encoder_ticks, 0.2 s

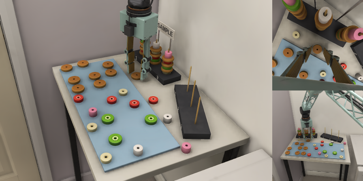R joints 54 64 67 0 49 14, 605 -801 35, -1 0 -100, -93 -38 0, 59. Torso joints 222. Camera -300 -356 659, 73 -36 -58, -42 -91 2
2666,2772,2814,2046,2609,2204,59,222

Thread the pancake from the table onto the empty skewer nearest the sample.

2666,2776,2817,2046,2599,2204,59,222
